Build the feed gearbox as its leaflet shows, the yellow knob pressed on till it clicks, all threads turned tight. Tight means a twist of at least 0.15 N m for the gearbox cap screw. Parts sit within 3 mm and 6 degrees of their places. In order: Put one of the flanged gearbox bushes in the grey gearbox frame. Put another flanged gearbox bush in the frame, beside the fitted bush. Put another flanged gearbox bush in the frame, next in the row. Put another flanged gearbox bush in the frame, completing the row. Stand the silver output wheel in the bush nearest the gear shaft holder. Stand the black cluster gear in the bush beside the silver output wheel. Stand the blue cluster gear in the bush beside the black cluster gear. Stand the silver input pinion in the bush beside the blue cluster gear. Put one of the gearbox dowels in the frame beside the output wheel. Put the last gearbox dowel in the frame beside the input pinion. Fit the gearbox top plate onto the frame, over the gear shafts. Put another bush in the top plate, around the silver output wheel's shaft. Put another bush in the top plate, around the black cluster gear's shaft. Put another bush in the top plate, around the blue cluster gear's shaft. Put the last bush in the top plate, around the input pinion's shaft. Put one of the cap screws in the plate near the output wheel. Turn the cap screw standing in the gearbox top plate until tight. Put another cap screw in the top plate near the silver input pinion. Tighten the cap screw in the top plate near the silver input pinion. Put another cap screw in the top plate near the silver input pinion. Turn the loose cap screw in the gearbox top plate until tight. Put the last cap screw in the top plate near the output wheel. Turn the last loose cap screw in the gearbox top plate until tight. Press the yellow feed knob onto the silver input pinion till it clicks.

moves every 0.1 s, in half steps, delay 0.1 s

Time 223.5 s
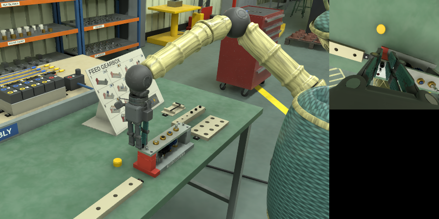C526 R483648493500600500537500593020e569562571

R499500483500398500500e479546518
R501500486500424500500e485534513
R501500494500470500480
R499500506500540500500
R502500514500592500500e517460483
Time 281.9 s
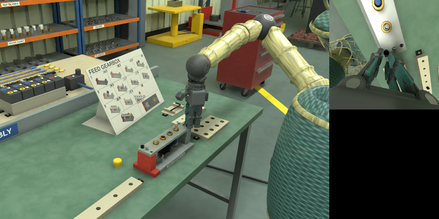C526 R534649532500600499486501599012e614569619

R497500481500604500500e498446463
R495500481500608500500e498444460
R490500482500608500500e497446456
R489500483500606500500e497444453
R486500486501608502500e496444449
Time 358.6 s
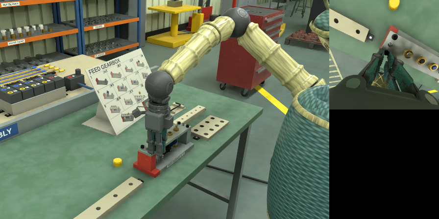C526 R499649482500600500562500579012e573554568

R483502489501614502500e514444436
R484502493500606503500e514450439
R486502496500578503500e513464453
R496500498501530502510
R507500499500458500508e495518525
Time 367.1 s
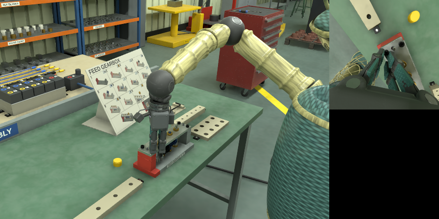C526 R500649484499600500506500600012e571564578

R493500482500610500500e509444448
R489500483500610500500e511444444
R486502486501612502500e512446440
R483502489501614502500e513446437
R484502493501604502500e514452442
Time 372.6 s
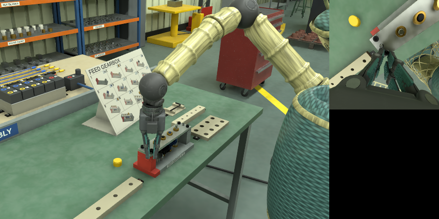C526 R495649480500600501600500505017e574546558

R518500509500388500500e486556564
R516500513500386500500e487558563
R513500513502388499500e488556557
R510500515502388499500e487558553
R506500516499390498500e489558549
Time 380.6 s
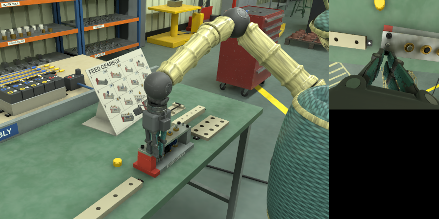C526 R499649482499600500571500570012e571558571

R499500498500516500500
R497500497500530500500
R496500495500536500500e502484480
R495500497500536500500
R496500498500522500500
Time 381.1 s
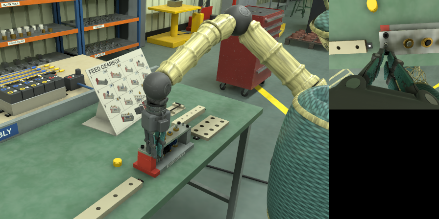C526 R498649481500600500584500554012e572555569

hold
hold
R496500498500524500500e499492490
R493500498500542500500
R495502497500530500500
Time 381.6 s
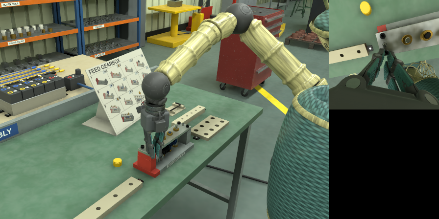C526 R497649481500600500593500537011e572553566

R497502500501512502500
hold
hold
R500500500500500500510
R500500500500500500509
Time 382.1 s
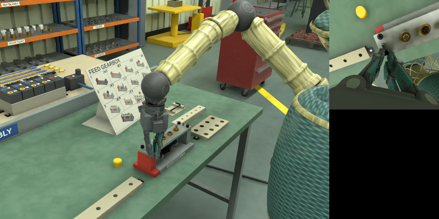C526 R497649480499600500596500529011e573551564

hold
hold
hold
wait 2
R498484501500496500500e502504506
R494468505500488500500e503504510
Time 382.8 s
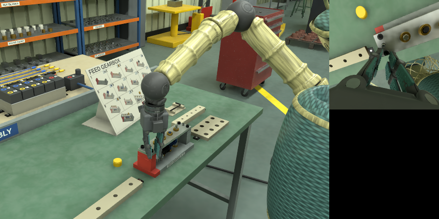C526 R497649480500600500596500529020e573551564

R477468514500478500500e497512513
R463476521500470500534e487522513
R452486524500466500500e480530514
R451490525500464500500e479534512
R452496524500464500500e476536509
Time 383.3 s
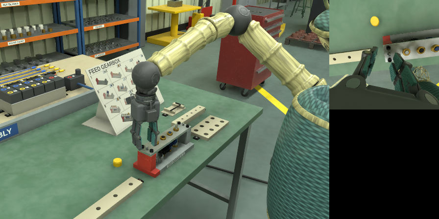C526 R488642485500600500585500552054e571555567

R450498524500464500500e477536506
R450502524500464500500e475536505
R451508525500466500500e477536504
R452514524500466500500e477538504
R455520522501464502500e477540504
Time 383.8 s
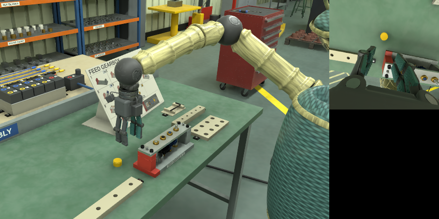C526 R473643493500600500560500580054e564568569

R460530518501464502500
R469538516500466500500
R476546512500466500500
R484550508498466501500e483542511
R491552505498466501500e485542513
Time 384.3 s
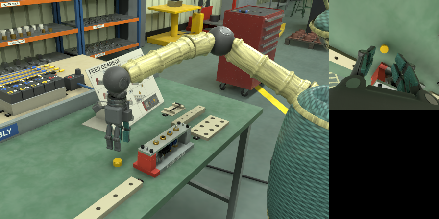C526 R465653496500600500534500594054e559576570

R495550504501470502500e489534509
R498534501501484502500
R499520498
R500508500500500500500
hold
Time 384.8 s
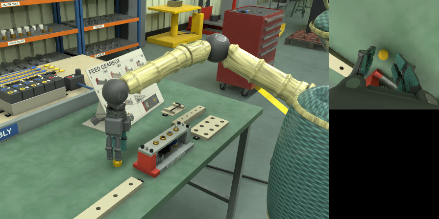C526 R464662497500600500517500599054e556584572

hold
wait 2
R502512499
R503524497
R503532497
R500530497e495516504
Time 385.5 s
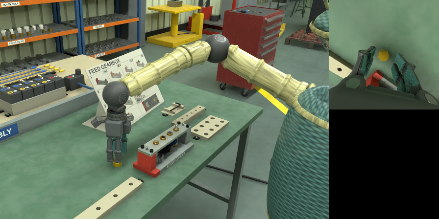C526 R464665497500600500517500598054e556585572

R502522499e494520505
R502514499e498510504
hold
hold
R500500500500500500460
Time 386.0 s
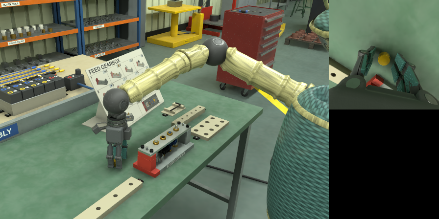C526 R465670496500600500517500598054e555588572

R500500500500500500460
R500500500500500500460
R500500500500500500465
hold
hold
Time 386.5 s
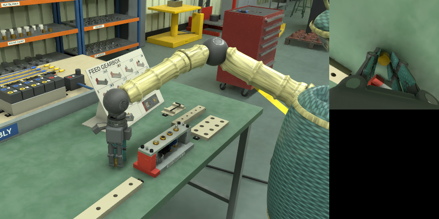C526 R465670496500600500517500598029e555588572

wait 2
R500480500500498500500
R500456500500494500500
R504428502500492500500e514470501
R510410502500488500500e518466506
R516400507500486500500e525458508
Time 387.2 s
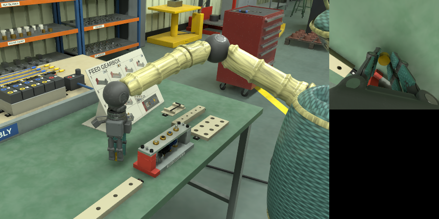C526 R465662496500600500514500599029e556584572

R526400512500486500500e530456514
R541408521500486500500e540456526
R557424531502486499500e549460540
R576450538500486497500e556472558
R590478545499486498500e565480571
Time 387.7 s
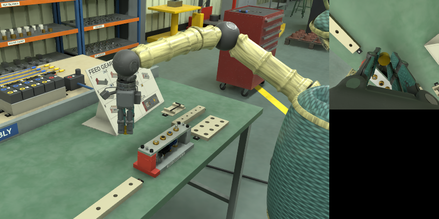C526 R476635502499600500499500600029e569571582

R594494549499484498500e569488576
R596500550500484497500e569494573
R595502548500486497500e572498570
R595504548500486497500e574500566
R591506546500486497500e571504563
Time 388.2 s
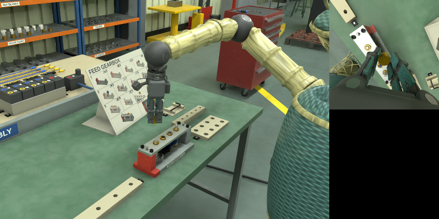C526 R499633514499600500486500599029e585568599

R582510541502488499500e565508555
R557520528502492499500
R531526516500494497500
R512524505
R503518500
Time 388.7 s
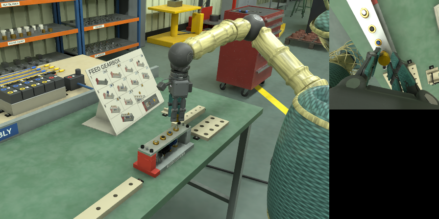C526 R517637524499600500476500597029e599570611

R500510500
hold
hold
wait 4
R502502499
R502504499
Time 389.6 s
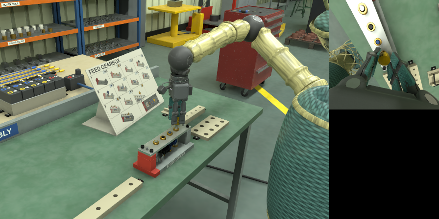C526 R517640524500600500476500597029e599571612

R500508497
R500510497
R500510500
R500510500e498510507
R500510500
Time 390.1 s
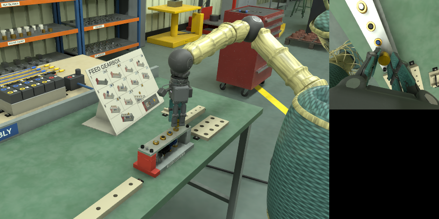C526 R518642524500600500476500597029e598571612

R500510500
R500508500
R499506498
hold
hold
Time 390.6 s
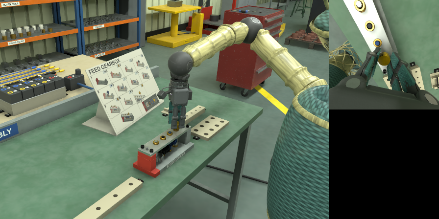C526 R517644524500600500476500597029e597573612

hold
R500504500
R500508500
R500512500
R500518500
R500522500
R500526500500500500500
hold
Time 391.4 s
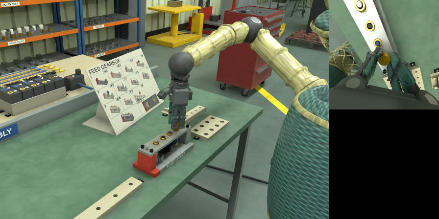C526 R518644524500600500476500597029e598573612

hold
R500532500e492520506
R500536500
R498536501
hold
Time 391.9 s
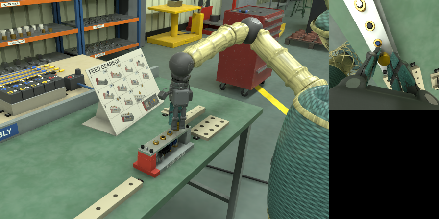C526 R518645524499600500476500597029e597574613

hold
hold
R500520500
R500510500
R500500500
R500492500
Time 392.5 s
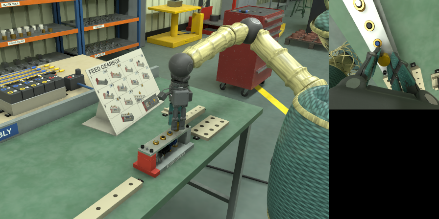C526 R518646524499600500476500597029e598573612

hold
hold
hold
R500498500
R500502500
hold
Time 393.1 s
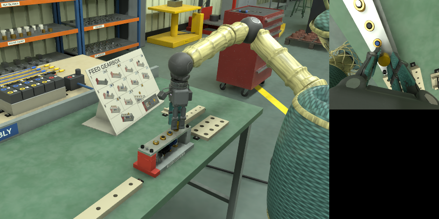C526 R518645524500600500476500597029e598573612

R500502497
R500502497e497508503
hold
R500500500
hold
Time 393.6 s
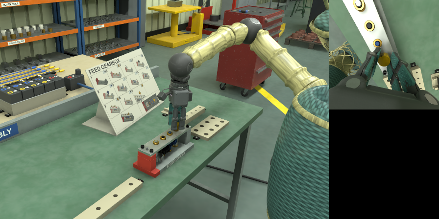C526 R518646524500600500476500597029e597574613

R500500500500500500514
hold
hold
hold
hold
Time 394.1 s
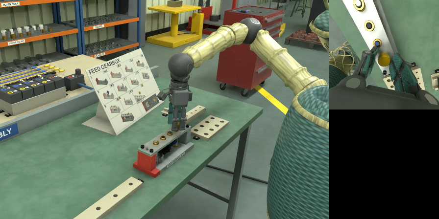C526 R518646524500600500476500597043e597574613

hold
R500480500500500500540
R502458499500500500540
R506432498500500500540e516472494
R513414500500500500534e523468494
R528408500e536462496
